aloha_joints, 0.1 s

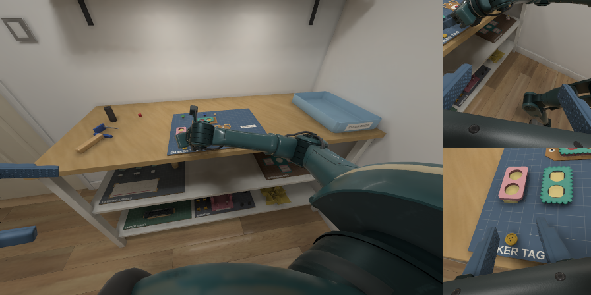R joints 60 40 -65 109 -159 75 65, 595 -167 62, 81 -1 -59, -2 -100 0, 48. L joints 36 48 -8 124 -64 84 -31, 353 136 214, -1 -89 -45, -100 1 0, 110. Torso joints 280. Camera 104 -42 418, 67 -38 -63, -49 -87 0
[0.629, 0.836, -0.140, 2.157, -1.116, 1.464, -0.533, 1.00, 1.043, 0.702, -1.143, 1.896, -2.767, 1.309, 1.128, 0.44, 0.280]

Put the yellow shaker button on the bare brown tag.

[0.629, 0.836, -0.140, 2.157, -1.116, 1.464, -0.534, 1.00, 1.046, 0.686, -1.144, 1.899, -2.758, 1.310, 1.119, 0.44, 0.280]
